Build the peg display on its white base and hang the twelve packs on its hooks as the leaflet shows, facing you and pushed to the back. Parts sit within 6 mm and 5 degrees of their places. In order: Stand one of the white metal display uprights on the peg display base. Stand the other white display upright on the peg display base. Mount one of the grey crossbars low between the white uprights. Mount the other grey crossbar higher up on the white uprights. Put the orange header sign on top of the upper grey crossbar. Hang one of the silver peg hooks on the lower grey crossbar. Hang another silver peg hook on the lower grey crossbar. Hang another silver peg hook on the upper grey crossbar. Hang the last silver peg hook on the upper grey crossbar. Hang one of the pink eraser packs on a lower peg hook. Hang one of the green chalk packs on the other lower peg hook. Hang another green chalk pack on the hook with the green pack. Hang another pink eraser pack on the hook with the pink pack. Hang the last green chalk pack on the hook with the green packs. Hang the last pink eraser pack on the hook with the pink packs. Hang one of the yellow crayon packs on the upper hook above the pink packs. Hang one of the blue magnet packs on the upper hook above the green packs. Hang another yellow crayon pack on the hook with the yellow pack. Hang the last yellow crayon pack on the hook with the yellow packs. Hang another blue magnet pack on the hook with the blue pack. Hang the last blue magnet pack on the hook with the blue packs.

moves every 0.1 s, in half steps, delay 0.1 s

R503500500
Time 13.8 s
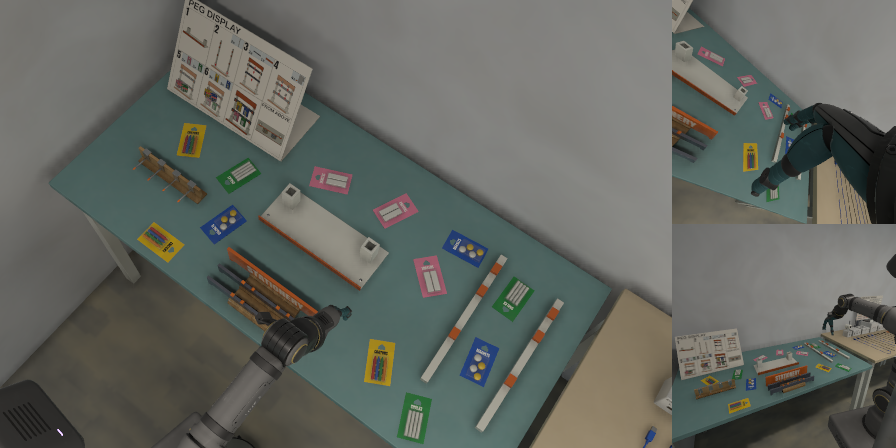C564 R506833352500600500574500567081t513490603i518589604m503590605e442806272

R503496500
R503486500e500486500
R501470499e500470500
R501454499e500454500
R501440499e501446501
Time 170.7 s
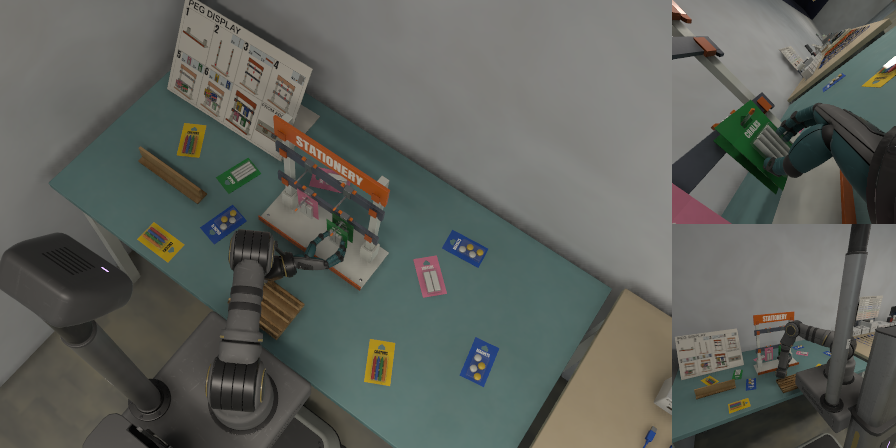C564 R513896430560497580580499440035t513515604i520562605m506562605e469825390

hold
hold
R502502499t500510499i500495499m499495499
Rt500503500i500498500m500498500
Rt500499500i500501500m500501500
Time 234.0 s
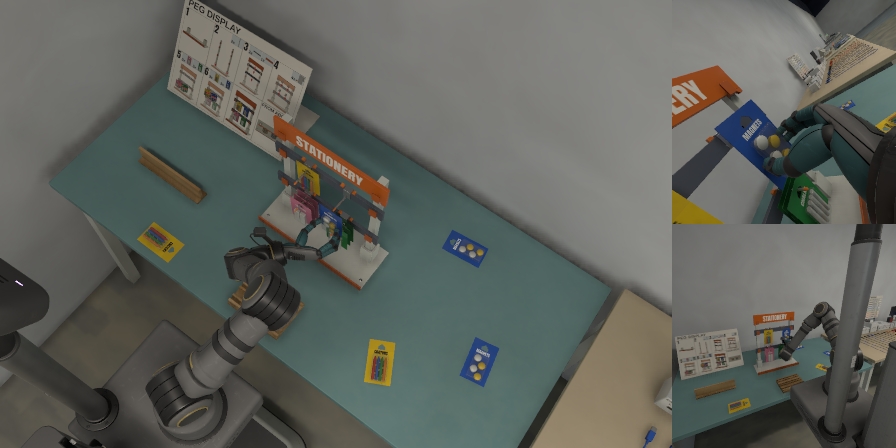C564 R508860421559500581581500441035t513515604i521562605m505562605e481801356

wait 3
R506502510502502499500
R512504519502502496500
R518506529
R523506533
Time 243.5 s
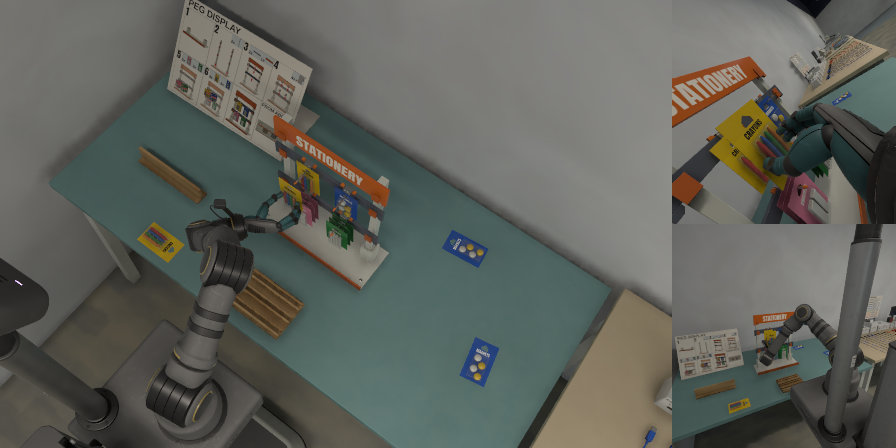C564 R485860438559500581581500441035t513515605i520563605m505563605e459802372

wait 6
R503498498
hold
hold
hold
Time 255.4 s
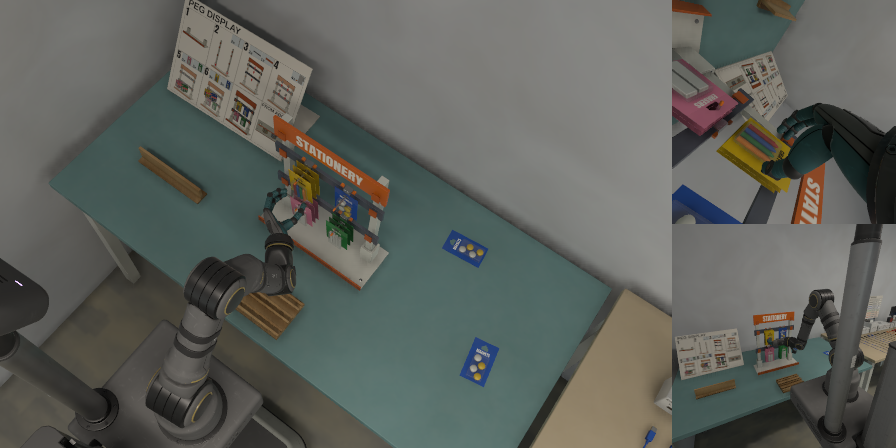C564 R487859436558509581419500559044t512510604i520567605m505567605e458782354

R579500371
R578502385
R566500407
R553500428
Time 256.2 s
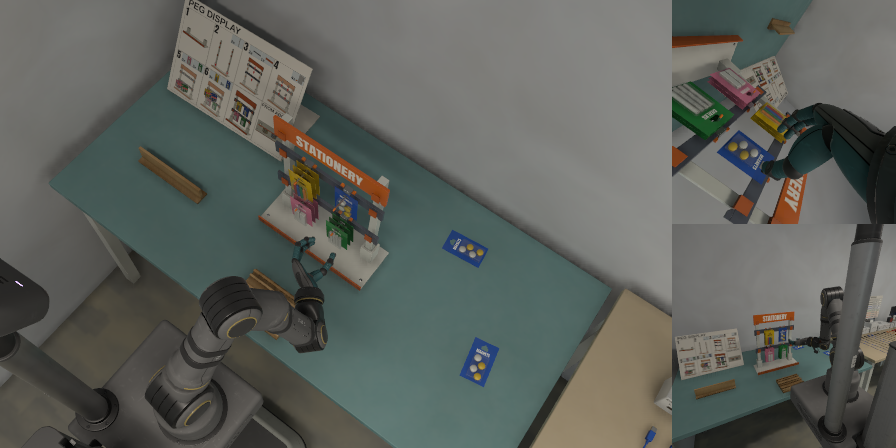C564 R504859407558509581419500559045t512510604i520568605m505568605e465781345

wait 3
R501500502
hold
hold
B502498500
B507491500
B515480500
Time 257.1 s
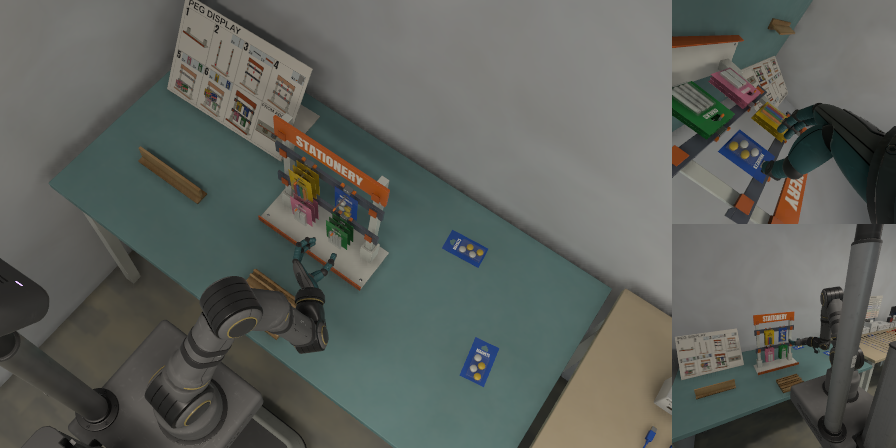C564 R505859407558509581419500559045t512510604i520568605m505568605e465781345

B523469500
B531460500
B536454500
B540449500
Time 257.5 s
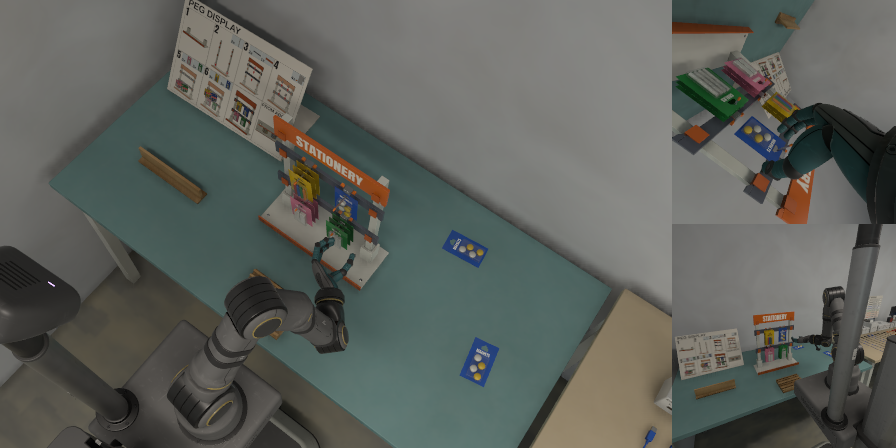C564 R518859407558509581419500559045t512510604i520568605m505568605e479781346

B542446501
B542445501
B540447500
B537451500
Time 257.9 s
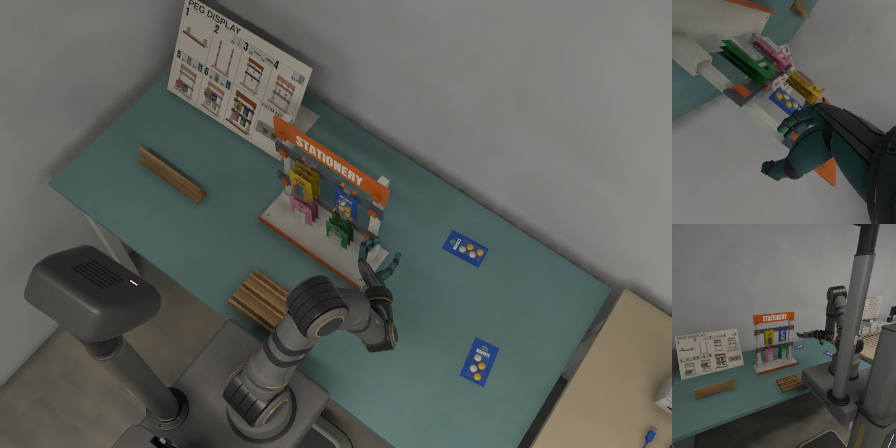C564 R545859408558509581419500558045t512510604i520568605m505568605e505781346

B532458500
B526466500
B518477500
B510487500
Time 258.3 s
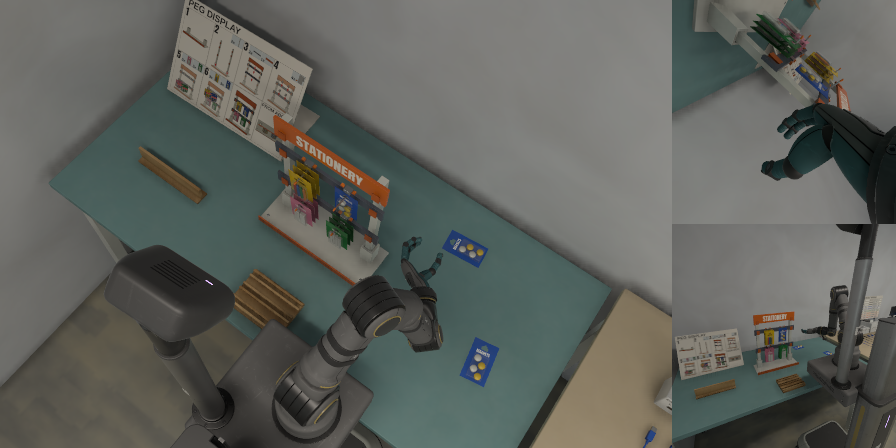C564 R567859408558509581419500558045t512510604i520568605m505568605e527781347

hold
hold
hold
hold
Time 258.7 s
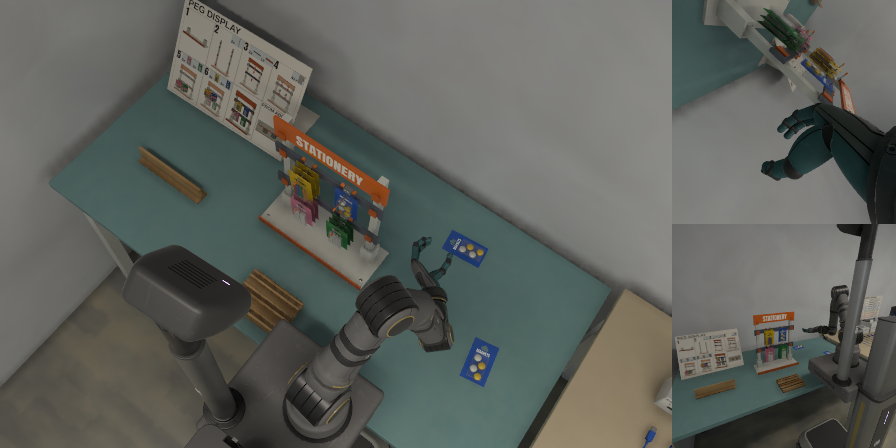C564 R571859408558509581419500558045t512510604i520568605m505568605e532781347

hold
R510512508497504502500t500499500i500502500m500502500
R521526518492512505500
R540544533484530512500m500501500
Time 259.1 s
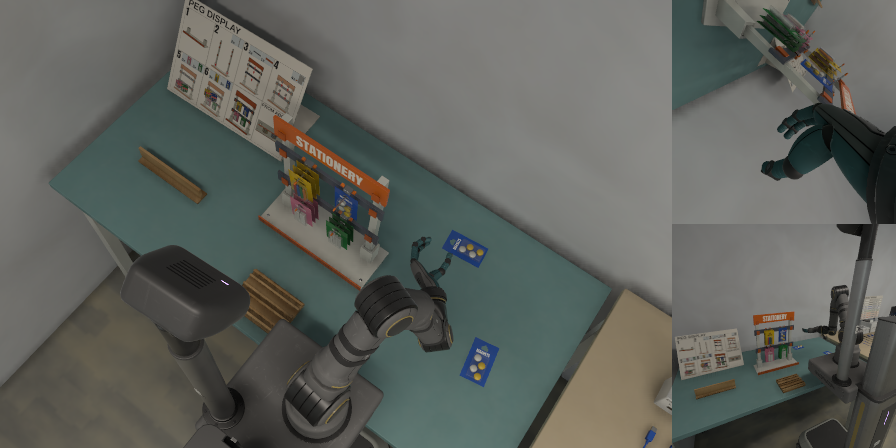C564 R571859408559510581419500559046t512510604i520568605m505568605e531781347

R554556546476546522500t500499500
R563560554472562534500
R566558558470572546500
R563556554474576555500
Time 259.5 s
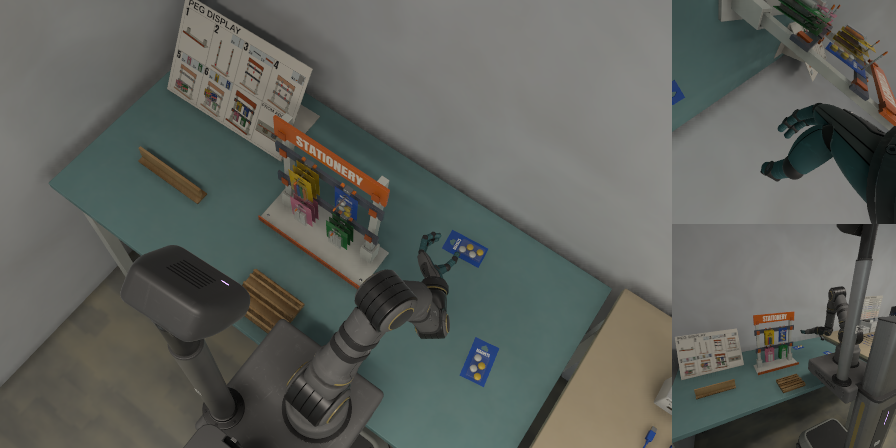C564 R577866413569520569429500570048t512509604i520570605m505570605e531783351

R561556554476578563500
R557558551482574568500
R556560550486572575500
R556564547492570576500
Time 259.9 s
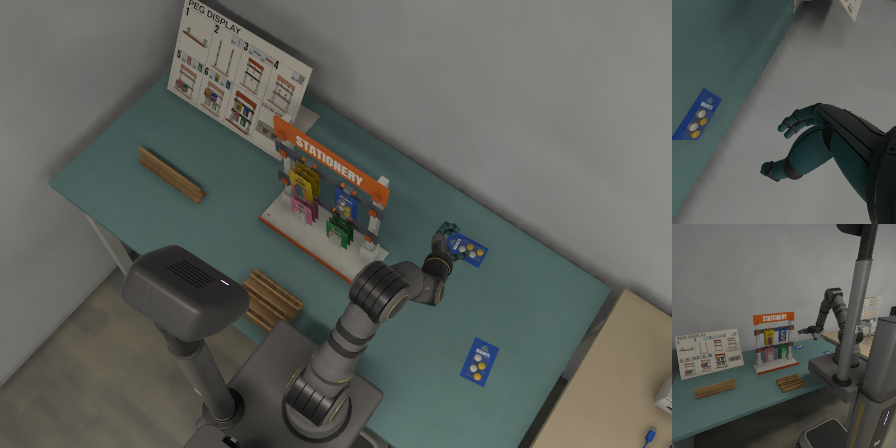C564 R589877422579554529468496595048t512509604i520570605m505569605e529785356

R556568547498568578500
R556574547502566577500
R554578544505564575500
R550578537508558568500
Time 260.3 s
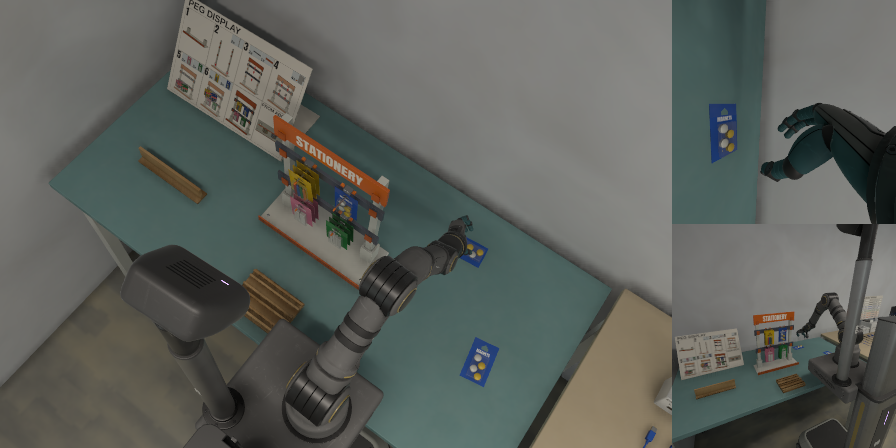C564 R597889428556583501507494600048t512509604i520570605m505569605e535793361

R543574530510552560500
R536566522511542550500
R527558516511536540500
R519546511508526528500
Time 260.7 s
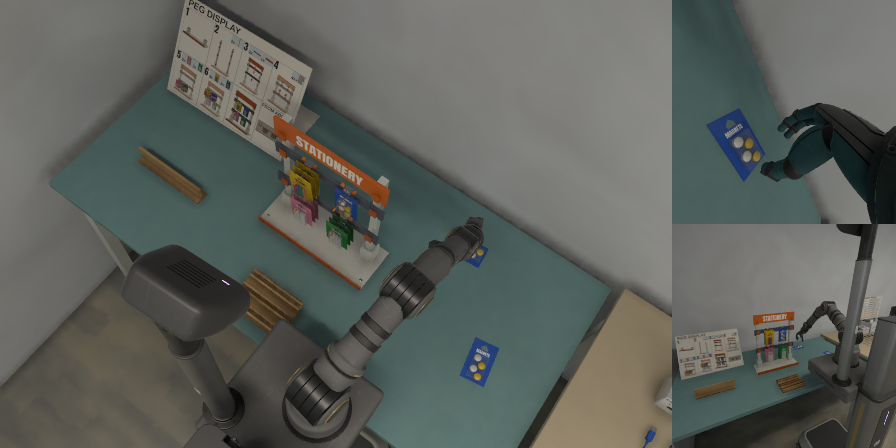C564 R603901433522597493538498592048t512509604i520570605m505569605e546808364

R512534507507520519500
R507520503
hold
hold
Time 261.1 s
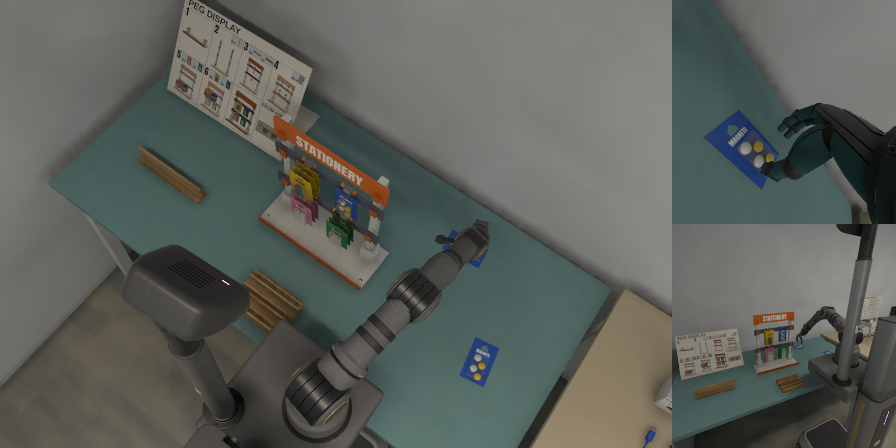C564 R605908435508600495550500587048t512509604i520570605m505569605e549816364

hold
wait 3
R499498498
hold
hold
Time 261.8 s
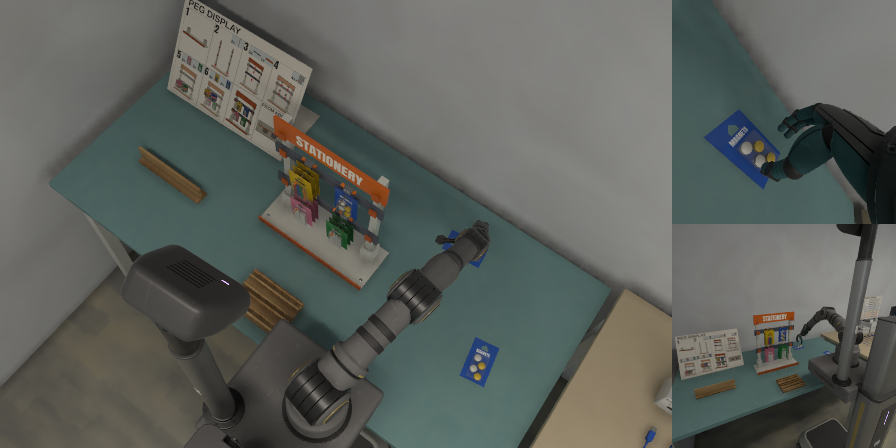C564 R605908435508600495550500586048t512509604i520570605m505569605e549816364

hold
R502520499
R501542497
R501556497
R499554498t500503500i500497500m500497500
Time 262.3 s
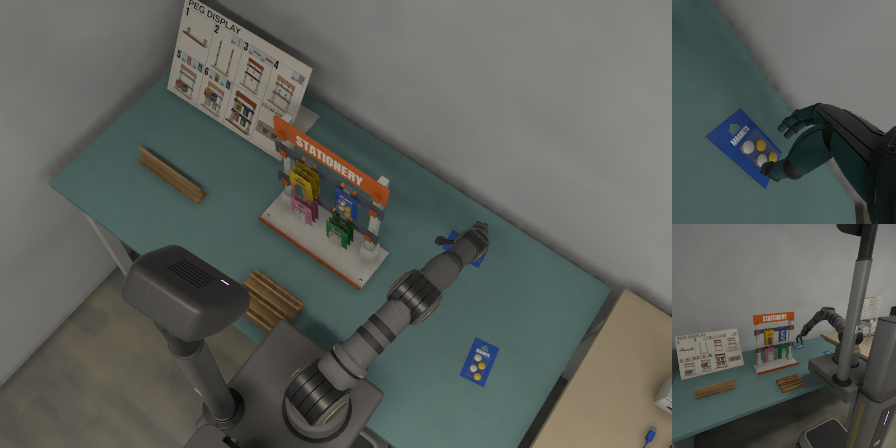C564 R605910435508600496550500586048t512509604i520570605m505569605e550818364

R500538500t500505500i500495500m500495500
R500522500t500505500m500495500
Rt500505500i500495500m500495500
Rt500504500i500495500m500495500
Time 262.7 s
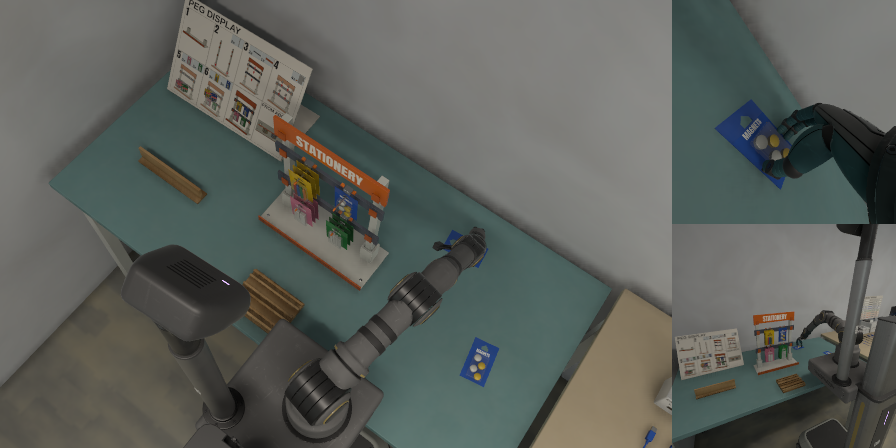C564 R605918435508600495550500586040t513513604i520566605m505566605e551823365

Rt500499500i500495500m500499500
Rt500503500i499499500m500499500
Rt501508499i499498500m500497499
Rt501514498i499496499m500495498
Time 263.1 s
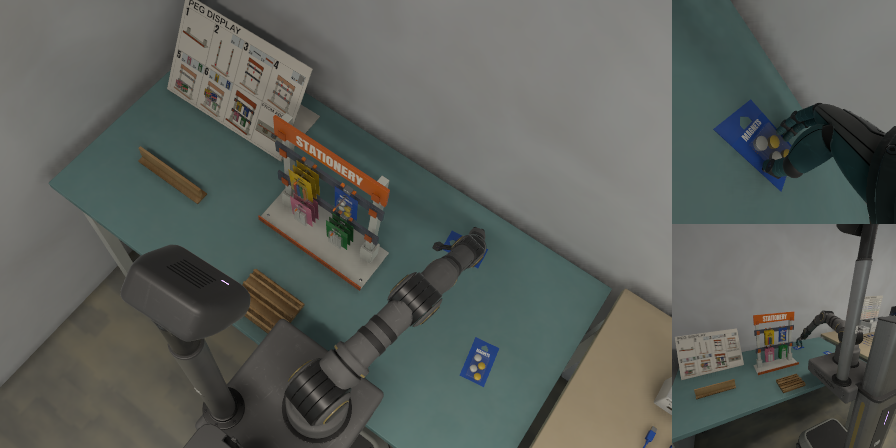C564 R605918435508600495550500586037t512514604i520563605m506563605e551823365

hold
R500498500t501513498i499493499m500493499
R500484500
R498466497497496499500
R491446489491482497500i500494499
R476434477480464491500
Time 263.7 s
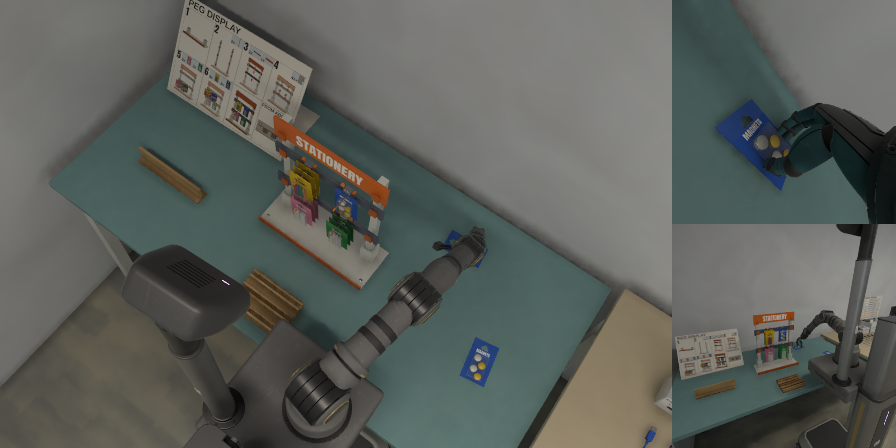C564 R605917435508600495550500587035t513515604i520563605m506562606e551822365

R446434461467444486500
R418438446458430479500
R392448432451422475500
R379456423447418472500
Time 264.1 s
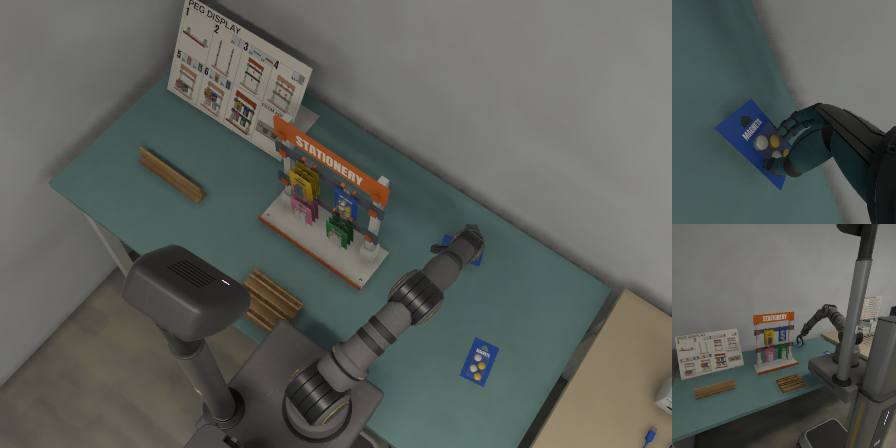C564 R599907430517597484528510595035t513515604i520562605m506562606e549810362

R376460418444418472500
R378460414441418471500
R384460415438418471500
R388460415437420469500
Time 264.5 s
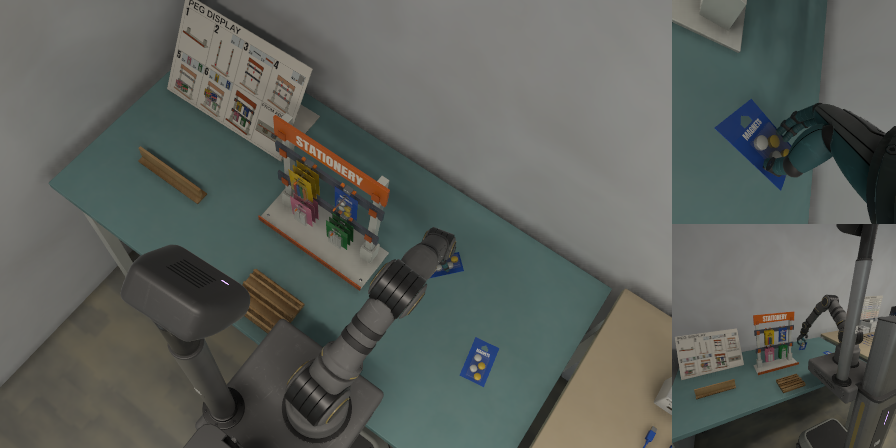C564 R581900417542586471489537592035t513515604i520562605m506562606e537794360

R392460417436422470500
R394460420435424468500
R400460426435426468500
R404460431433426467500
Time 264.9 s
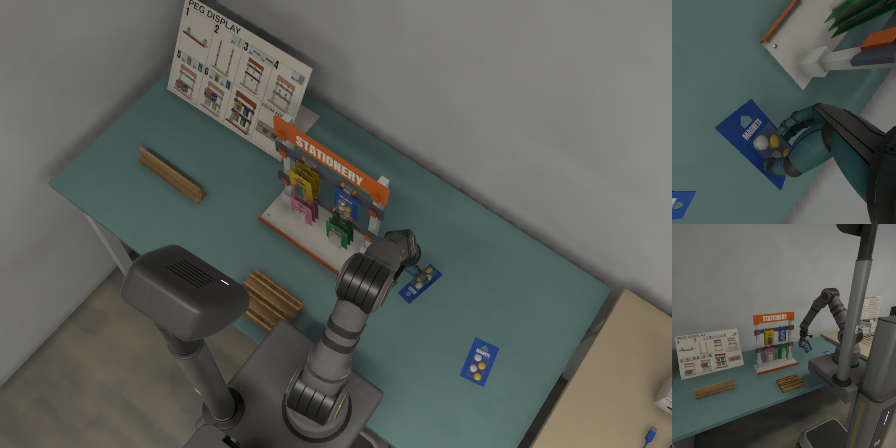C564 R565893404568566469463568564035t513515604i520562605m506562606e521783359

R408460438431428466500
R411460443431428466500
R415458452428430465500
R417456460428432465500
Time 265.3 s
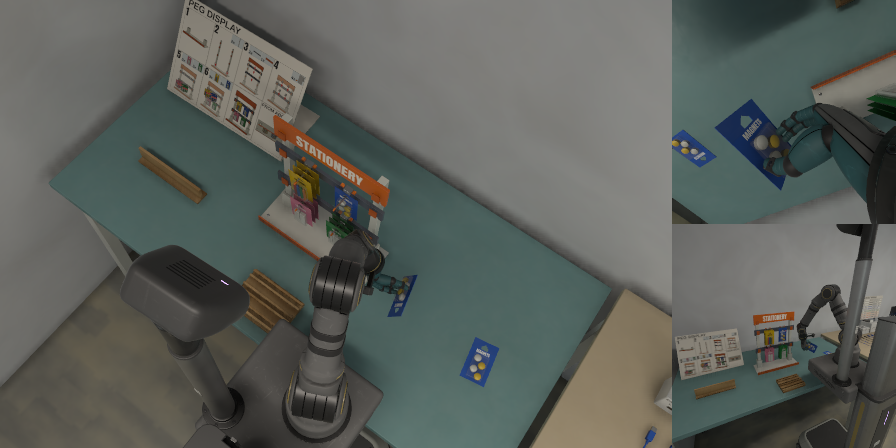C564 R550886394589542481461590519035t513515604i520562605m506562606e509779356

R418456469427434464500
R419454478429434463500
R421454489429434463500
R423454499427436461500
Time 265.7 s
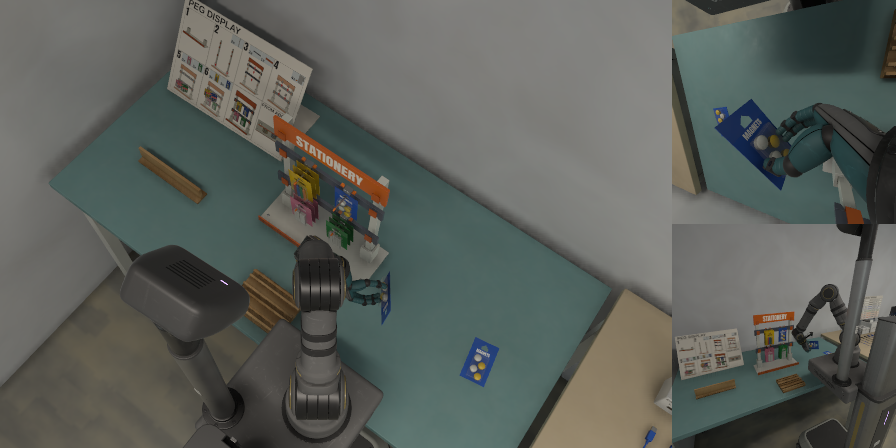C564 R539879389597523501477595476035t513515604i520562605m506562606e502779356

R422454512427438461500
R421452522428438458500
R419450537429438455500
R417450548431440452500
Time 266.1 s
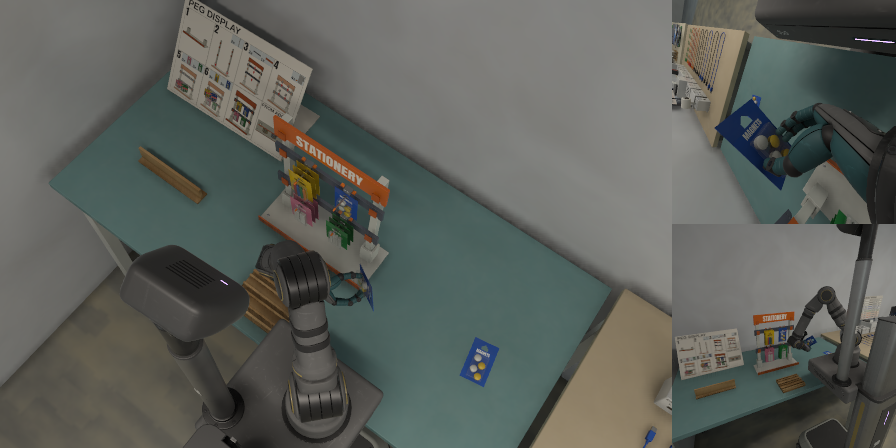C564 R525871391594508533516575436035t513515604i520562605m506562606e494782359

R416450566434440449500
R420450580436442448500
R434458590443446449500
R452472592452450450500
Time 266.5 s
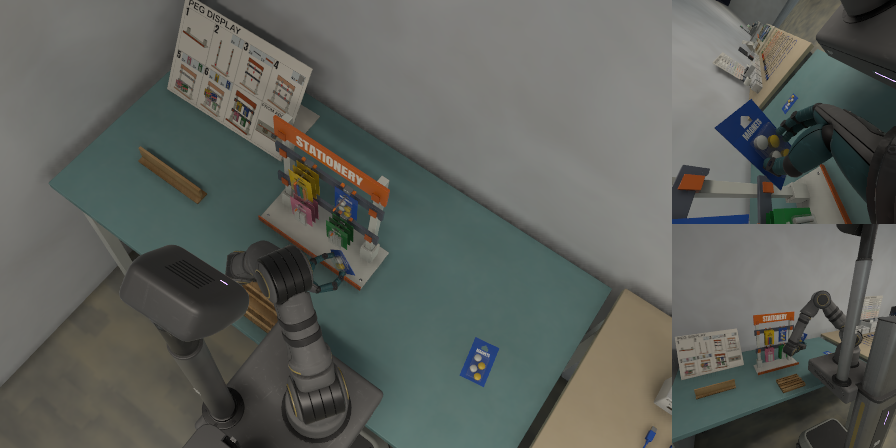C564 R511863401579502561555539426035t513515604i520562605m506562606e486787364

R481488588463460457500
R505498578473468465500
R520504561
R523506543492490488500
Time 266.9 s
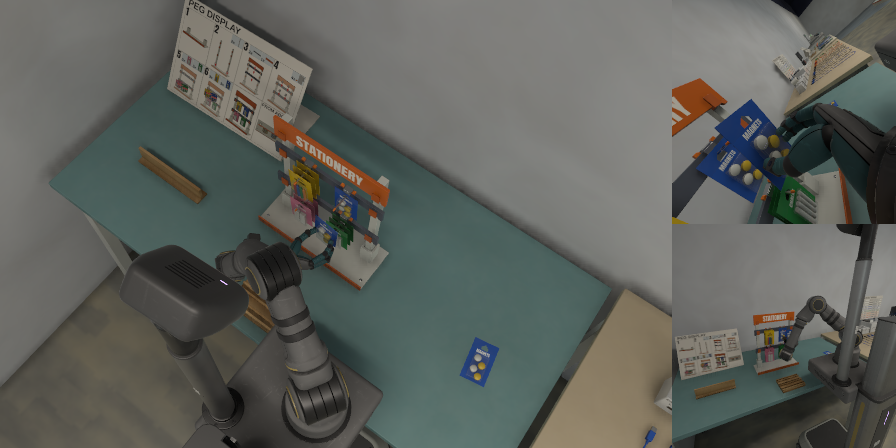C564 R504859416563501577577506437035t513515604i520562605m506562606e482793368

R518504524
hold
hold
hold
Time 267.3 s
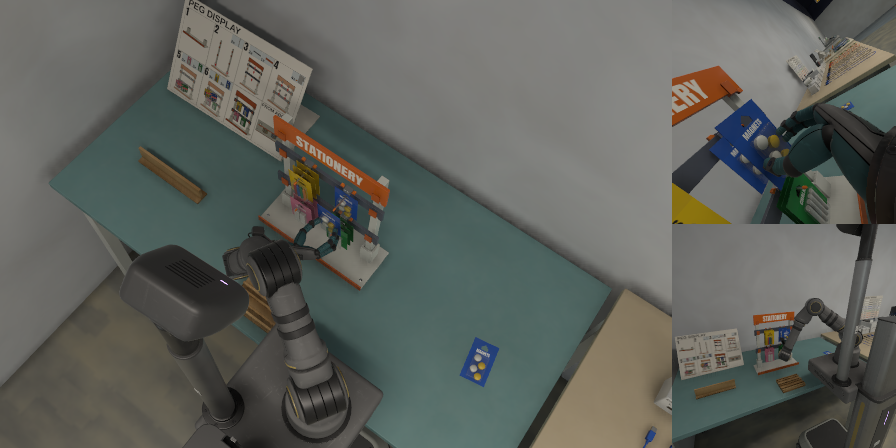C564 R507860421560500580580499440035t513515604i520562605m506562606e482795369

R504500500
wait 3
R504500500
hold
hold
R510502508
R517502515
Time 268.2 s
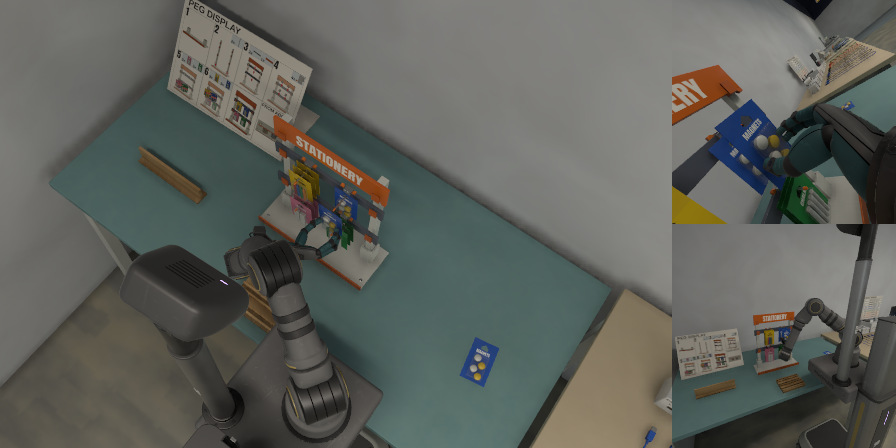C564 R507860421560500580580499440035t513515604i520562605m506562606e482795370

R523504525
R526504529
R525504532
R525504532
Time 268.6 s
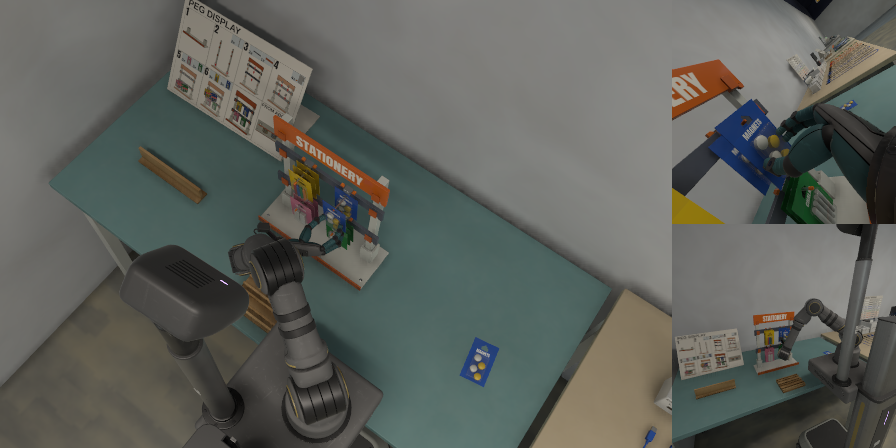C564 R510861425560500580580499440035t513515604i520562605m506562606e483796371

R523506528
R518508521
R513506513
hold
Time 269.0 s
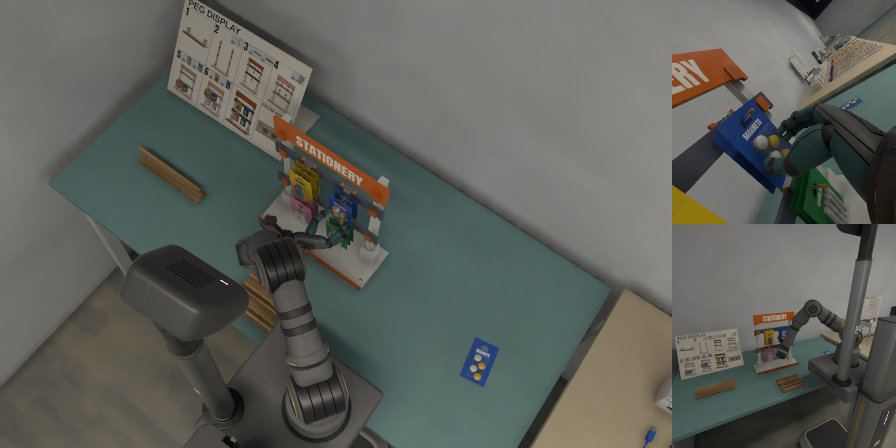C564 R513862429560500580580499440035t513515604i520562605m506562606e484798372

hold
hold
R502500499
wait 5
R500500500t500507499i500497500m499497499
R500502500t500501500i500499500m500499500
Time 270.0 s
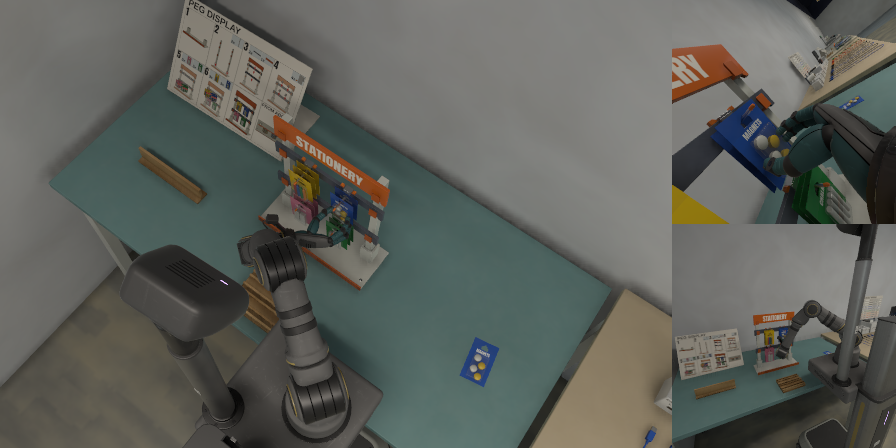C564 R514862430560500580580499440035t513515604i520562605m506562606e485798373

Rt500499500i500501500m500501500
R500500496t500498500i500502500m500502500
R491496482t500498500i500503500m500503500
R482492464501502502500t500501500i500500499m501500500
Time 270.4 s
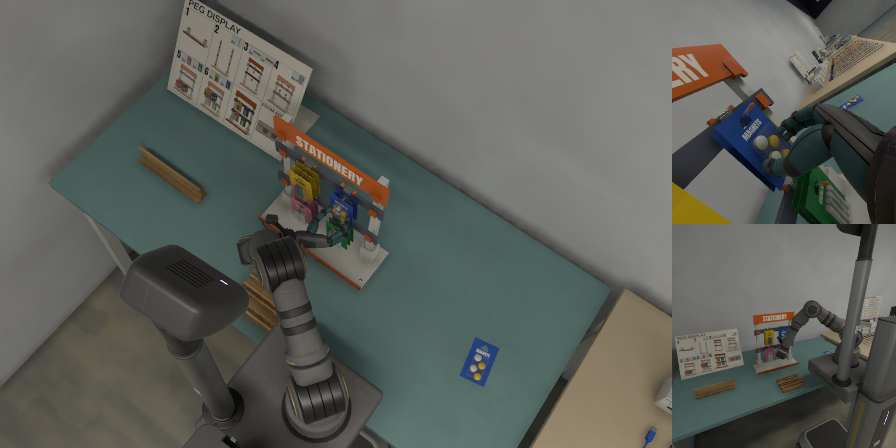C564 R514863430560500580580499440039t513513605i521564606m506564606e484799373

R482494443511516510500t500495500i500505500m500506500
R495498425526532519500t500496500m500505500
R528510411543552527500t500497500
R564520400556564528500
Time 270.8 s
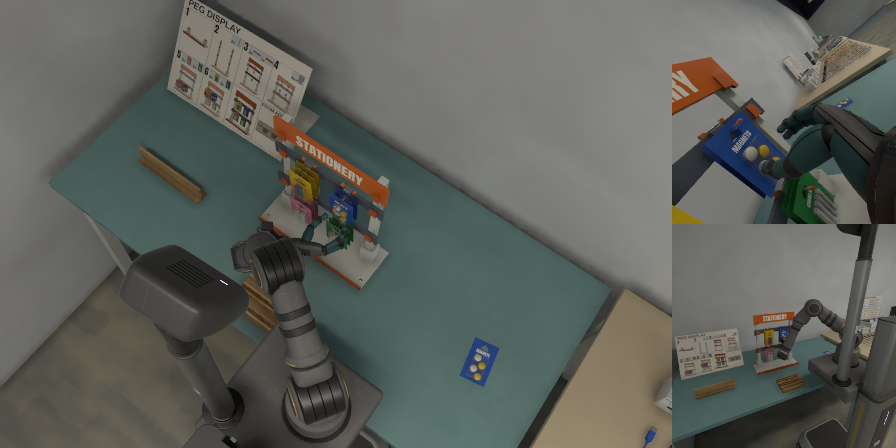C564 R511862424563500578578503437044t512511605i521567605m506567606e484797371

R590528392566574524500
R603534391571578518500
R603536394577578512500
R599536399577578505500
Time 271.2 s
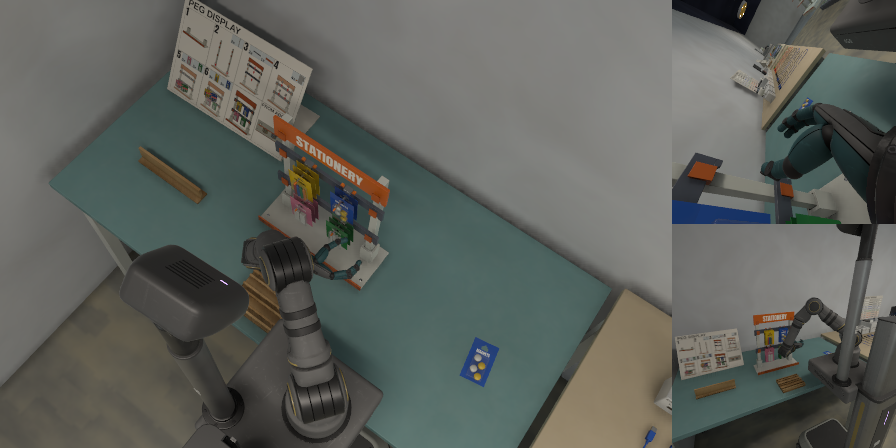C564 R523865406588490547547538420048t512509605i521570606m506570606e489795372

R590534404578576500500
R586532412578576495500
R580532418578576488500
R578532421577576484500
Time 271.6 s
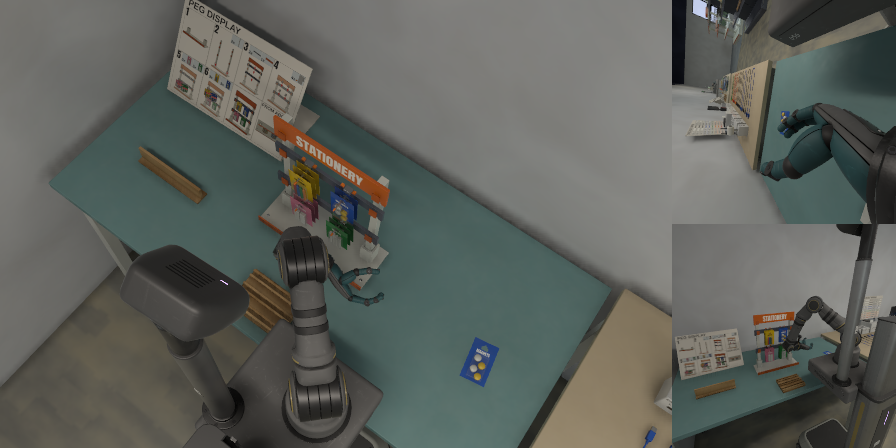C564 R538871389598481501515571431048t512509605i521570606m506570606e496794373

R575534428577576479500
R574534434576574477500
R571532440575574473500
R569532444573574470500
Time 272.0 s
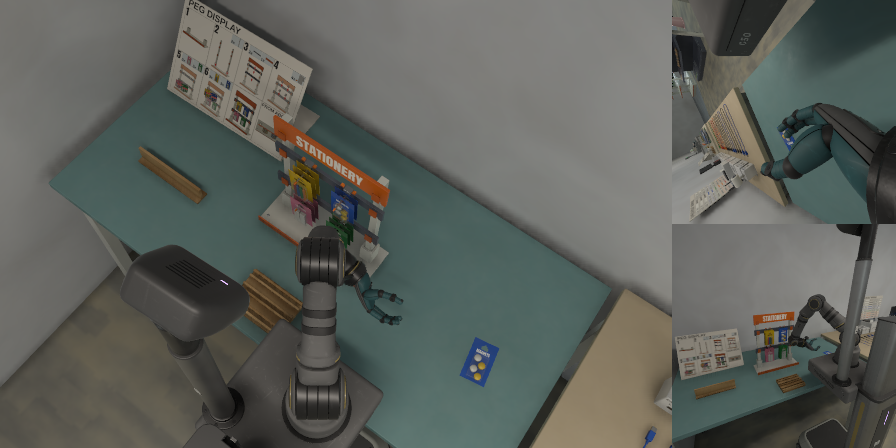C564 R550876376587481454501593464048t512509605i521570606m506570606e504793372

R567532450571574466500
R566532455569574463500
R567532460568574461500
R566532462567574460500
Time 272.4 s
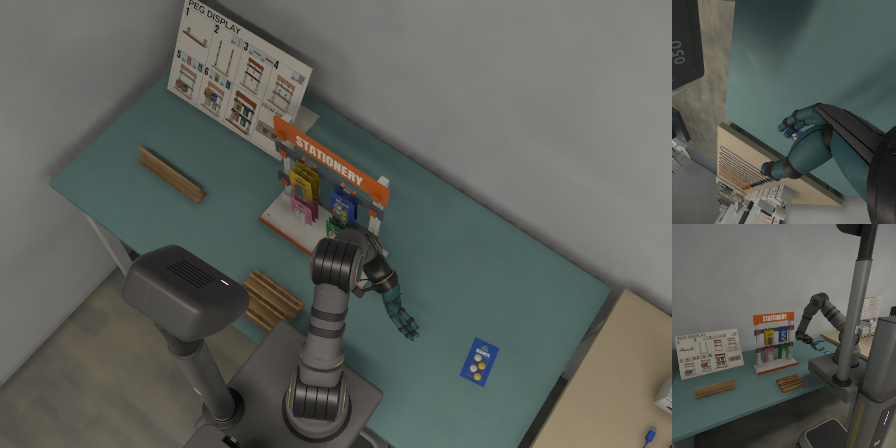C564 R559882366558494419511599501048t512509605i521570606m506570606e512791370

R567532467566574458500
R567532471565574456500
R566530474563574455500
R569530477562574456500e526502493
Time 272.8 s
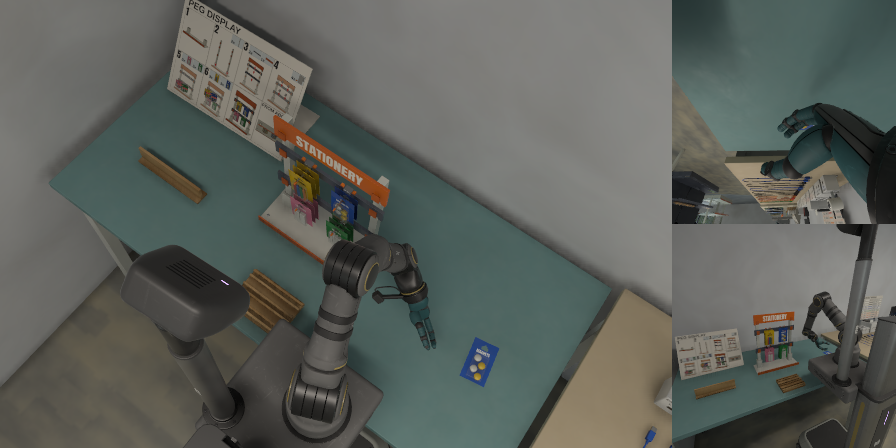C564 R569888360522518404539589525048t512509605i521570606m506570606e518791368

R570530479561574454500e525504494
R572530482560576452500
R571530485559576451500
R572530487559578451500
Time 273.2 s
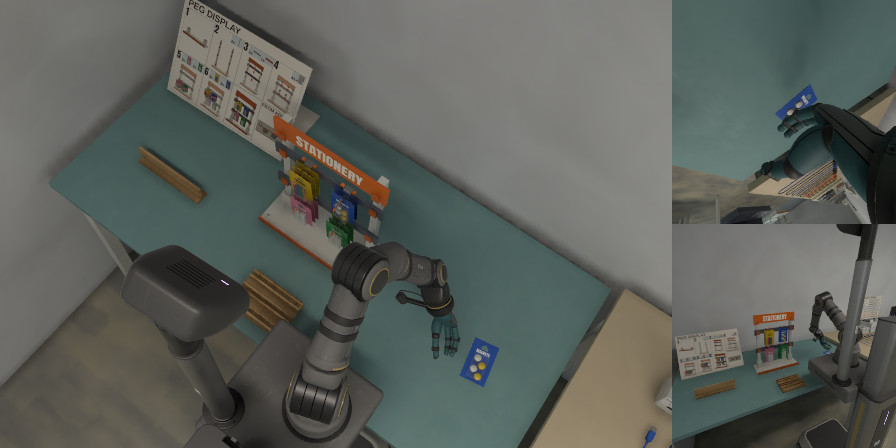C564 R578894357491548413570565529048t512509605i521570606m506570606e522791367

R573528489556576450500
R575526490556576450500
R573522491555576448500
R574520493555576448500
